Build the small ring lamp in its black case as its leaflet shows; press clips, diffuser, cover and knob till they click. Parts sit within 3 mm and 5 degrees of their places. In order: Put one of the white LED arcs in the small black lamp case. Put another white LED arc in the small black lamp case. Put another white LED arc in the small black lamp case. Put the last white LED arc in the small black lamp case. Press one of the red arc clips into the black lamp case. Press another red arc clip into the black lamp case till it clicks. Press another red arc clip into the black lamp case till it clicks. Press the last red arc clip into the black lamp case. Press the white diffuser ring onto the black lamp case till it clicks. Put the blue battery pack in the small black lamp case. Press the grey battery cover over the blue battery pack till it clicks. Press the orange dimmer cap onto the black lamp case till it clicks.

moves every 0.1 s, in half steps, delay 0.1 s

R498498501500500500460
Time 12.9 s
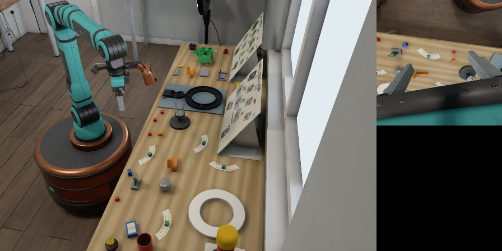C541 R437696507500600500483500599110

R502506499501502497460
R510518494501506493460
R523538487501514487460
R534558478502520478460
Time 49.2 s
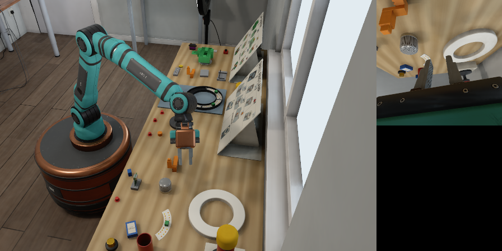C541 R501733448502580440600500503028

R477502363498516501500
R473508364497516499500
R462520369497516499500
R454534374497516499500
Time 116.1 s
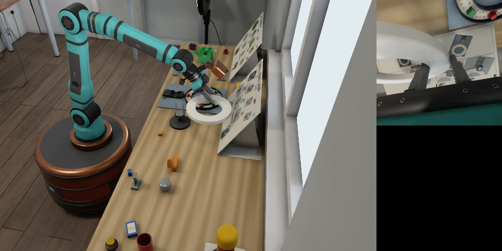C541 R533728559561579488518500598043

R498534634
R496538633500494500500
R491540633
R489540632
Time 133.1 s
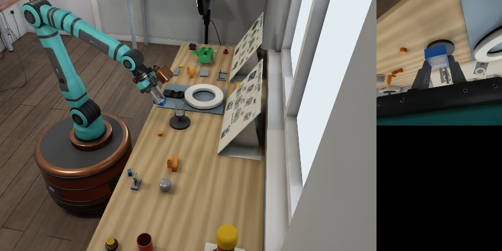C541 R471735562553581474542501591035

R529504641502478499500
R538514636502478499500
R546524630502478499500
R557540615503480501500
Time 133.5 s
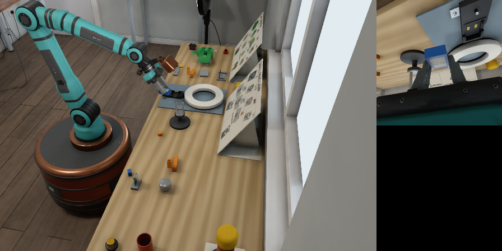C541 R477737588556581482530501596035

R563550597503480501500
R554554571502484499500
R540548544502488499500
R520530522
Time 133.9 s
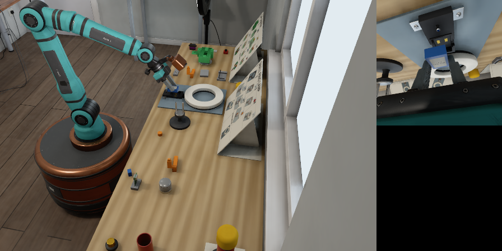C541 R486745601557581487521501598035

hold
R501502504
hold
hold
hold
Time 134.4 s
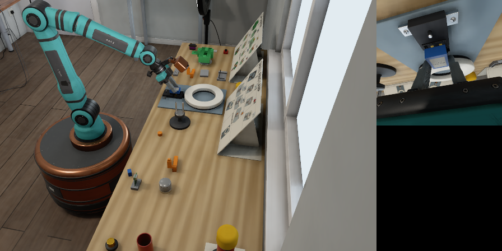C541 R487748603558581489519500598035

hold
R500502500
R502506499
R502510499
R500510500
R498512501
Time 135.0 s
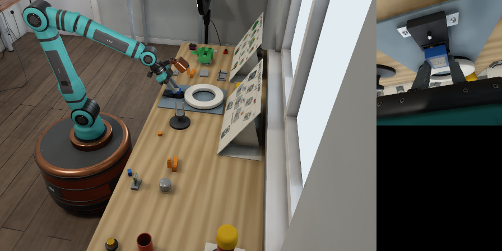C541 R488749603558581489519500598035

R498514501
R498516501
R498514501
R498508501
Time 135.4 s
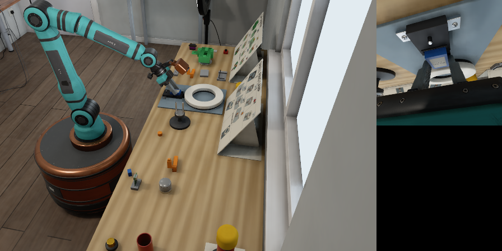C541 R488752603557581489519500598035

R498504501
hold
hold
hold
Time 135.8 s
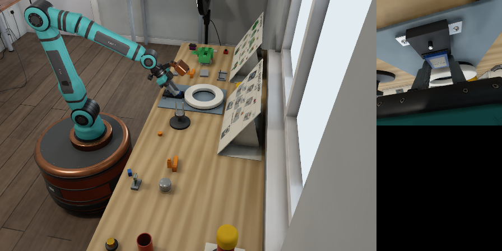C541 R488753603558581489519500598035

R498498501500500500526
hold
hold
hold
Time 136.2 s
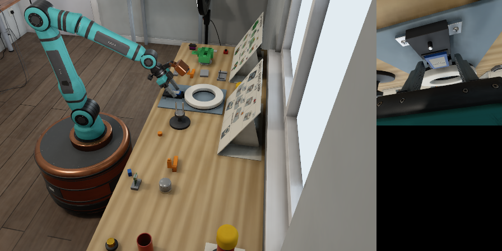C541 R488753603557581489519500598061

R497494499
R497480499500498500500
R501462502500494500500
R507446512500484500500
R514442524500472500500
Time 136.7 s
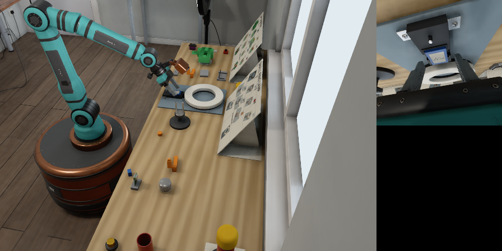C541 R488749603558581490517500599061

R524442538500460500500
R529446546500456500500
R537450554502454499500
R538458558502454499500
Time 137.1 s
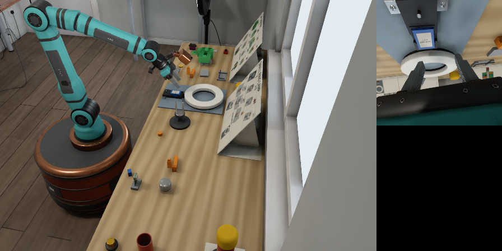C541 R493739610558581504492501600061

R543466563503452501500
R543474564500452500500
R542482567501452502500
R543486569500452500500
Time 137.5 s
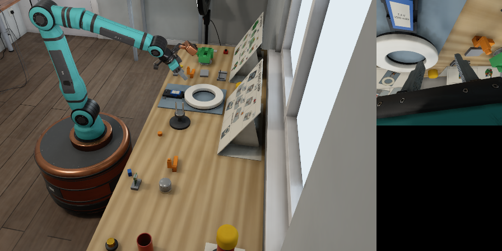C541 R499735619555582518469501595061

R543490569503454501500
R545494568503454501500
R545498568503454501500
R545500568500452500500
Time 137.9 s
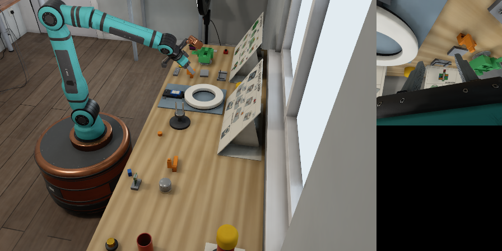C541 R507734631548582532444500583061

R542504567500452500500
R542506567500452500500
R541512565500454500500
R541518565501454502500
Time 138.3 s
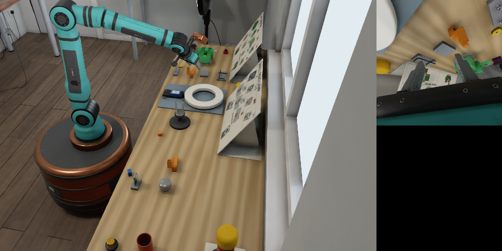C541 R514735642537582543423501564061

R540524562501454502500
R537530560501454502500
R534538557500454500500
R532544552502454499500
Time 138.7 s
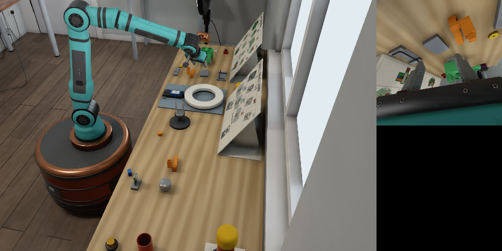C541 R522740654522583551408500539061

R528548547502454499500
R525550540500458500500
R516544530500466500500
R510536520501476502500
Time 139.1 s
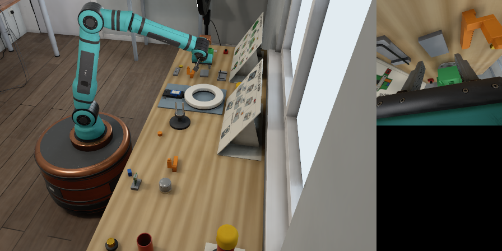C541 R526748661510583555401500517061

R504522509501486502500
hold
hold
hold
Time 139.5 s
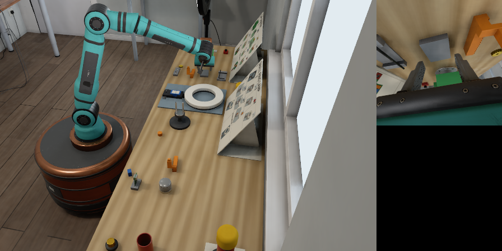C541 R527752662504583556400500508061

R498508501
R498520501
R498530501
R497528499
R497518499
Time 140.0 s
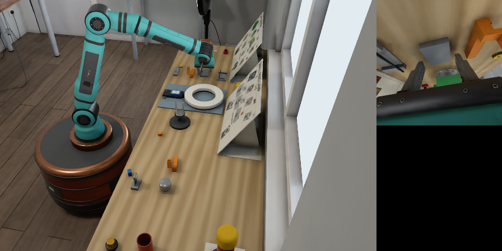C541 R527755662504583556400499509061

R497508499
hold
hold
hold
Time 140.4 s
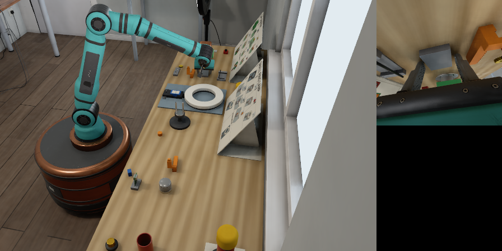C541 R527757662504583556400500509061

R498498501499500498460
R498498501499500498460
R498498501499500498460
R500498500500500500490
R500494500500500500490
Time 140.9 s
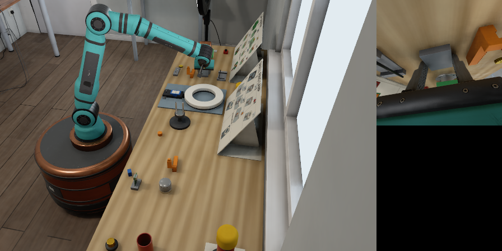C541 R527757662505583556400500509049

R499482498500504500490
R496464495500510500500
R487446484500524500500
R480436471500534500500
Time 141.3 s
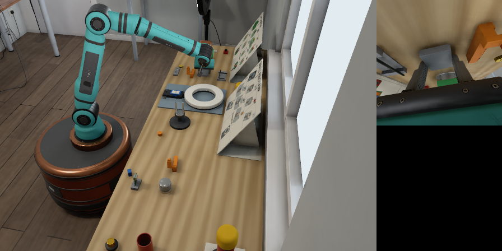C541 R527754662506583555401500512049

R471430460499544498500
R466432453499548498500
R465432450499550498500
R463436446500550500500
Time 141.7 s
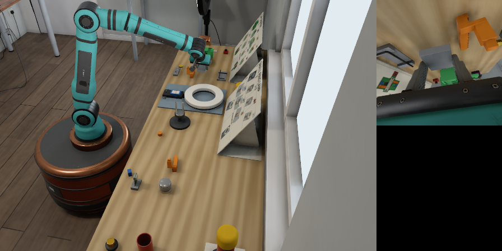C541 R523745656518583553405500533049

R462442442500548500500
R458450439500548500500
R454458434499548498500
R451466431499550498500
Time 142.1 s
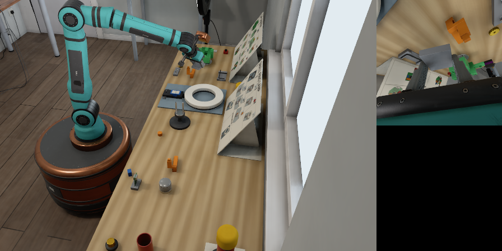C541 R516734645534583545421500561049

R449474428497550499500
R447482427498550501500
R447492427498550501500
R447498427500550500500
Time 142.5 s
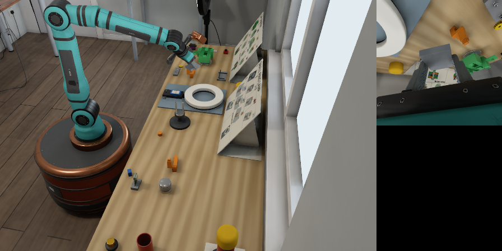C541 R508730633545583533442500581049

R446506425499550498500
R448512424497550499500
R449520426498550501500
R450530430498550501500
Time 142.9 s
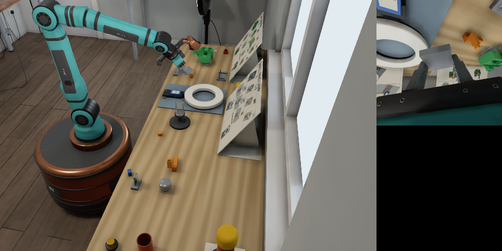C541 R500731622553582521464500593049

R452540433498548501500
R454548439498548501500
R458554444498548501500
R463556450498546501500
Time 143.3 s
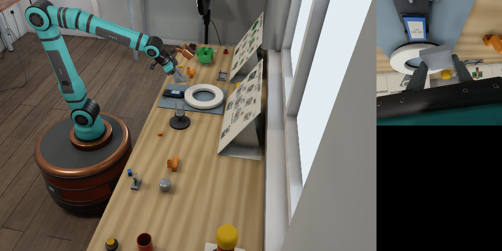C541 R493737611556583505492499600049

R472552462498538501500
R481542475498528501500
R490526487
hold
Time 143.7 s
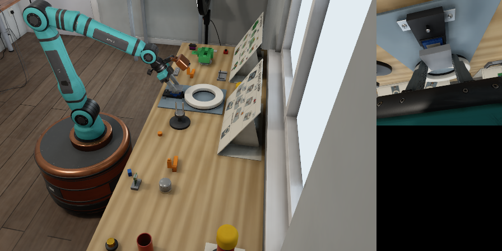C541 R488746604555583492515500599049

R497504499500502500500
hold
hold
hold
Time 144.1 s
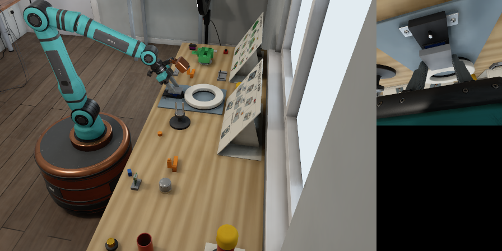C541 R487748603555583490518500598049

hold
R497502499
R497508499
R497510499
R498510501
R498506501
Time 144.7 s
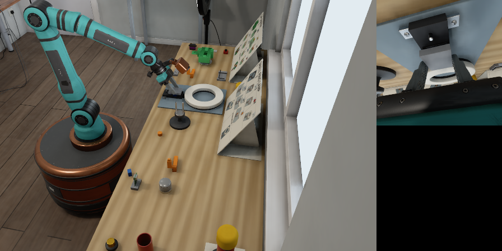C541 R487749603555583490518500598049

R498504501
hold
R500502500
R498506501
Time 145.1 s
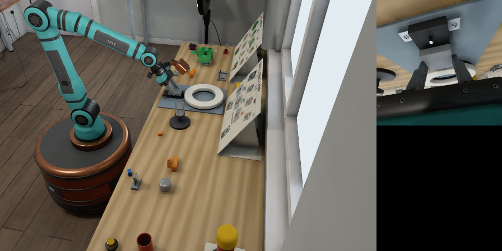C541 R487751603555583490518500598049

R498510501
R497508499
hold
R498500501
R498496501
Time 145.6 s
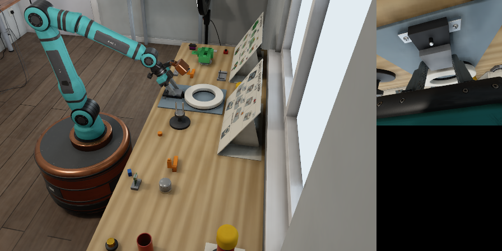C541 R487751603555583490518500598049

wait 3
R498496501500500500514
R498496501500500500509
hold
hold
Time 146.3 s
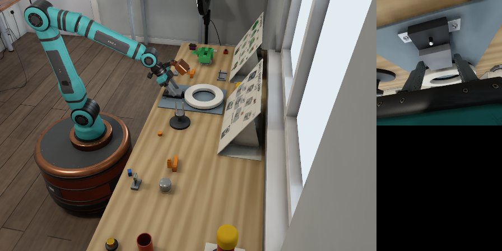C541 R487751603555583490518500598058

R497488499
R497470499500502500500
R494458479500506500500
R488458444500512500500
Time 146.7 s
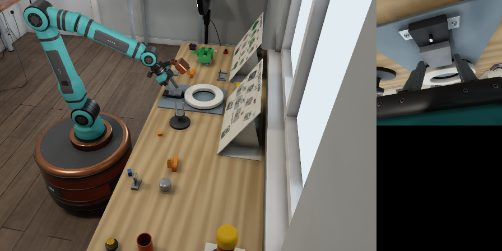C541 R487749603555583489519500598058

R480470409500516500500
R474482383500520500500
R472490371498522501500
R471496365498522501500
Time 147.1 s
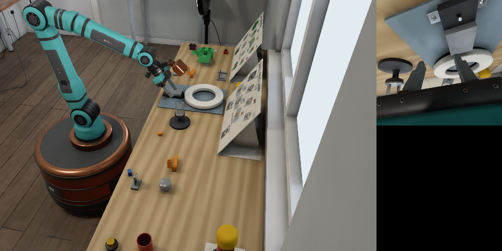C541 R484744585553583484529500596058

R471498363499522503500
R471498363499524503500
R471498363499524503500
R469500364498524501500
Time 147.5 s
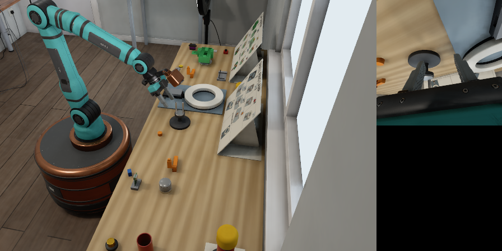C541 R480744565550584479540500592058

R468500362498522501500
R469500364498522501500
R469508366498522501500
R472518373499522503500
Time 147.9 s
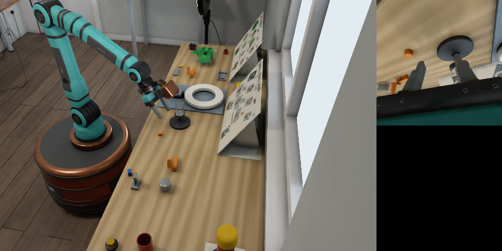C541 R475745540546584472552500585058

R477526395498520501500
R483532427498516501500
R488530460498510501500
R493520481
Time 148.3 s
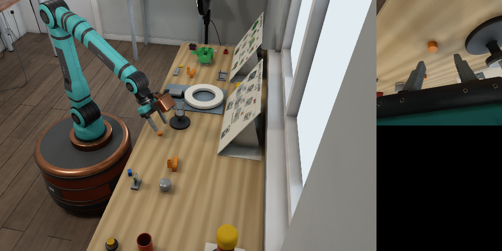C541 R472749526543584468560500580058

hold
hold
hold
R498510501500500500476
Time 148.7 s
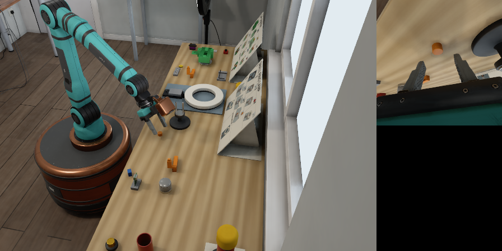C541 R472751524542584467561501579058

R498524501
R498534501
R499532503
R499522503
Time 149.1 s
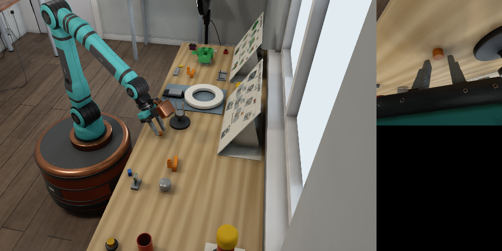C541 R472755524542584467561500579034

hold
hold
hold
hold
R498496501500502500466
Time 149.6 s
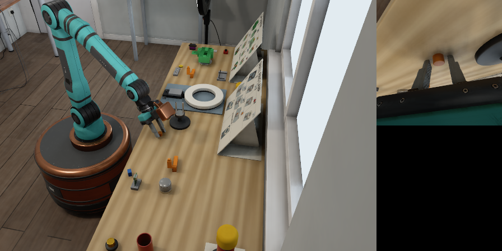C541 R472757524542584467561500579034

hold
hold
hold
R496490501499498498500
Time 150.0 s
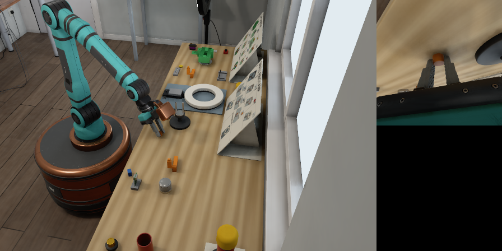C541 R472757524542584467562500579020

R497478503
R498464512500496500500
R499454524500494500500
R500454532500492500500
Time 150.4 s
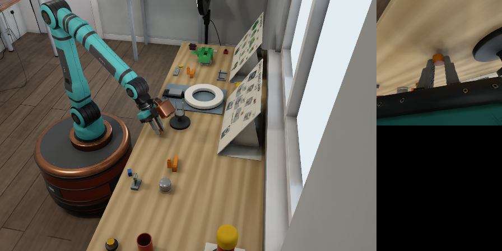C541 R472754525543584467560500580020

R501460534500492500500
R500472528
R500484515502496499500
hold
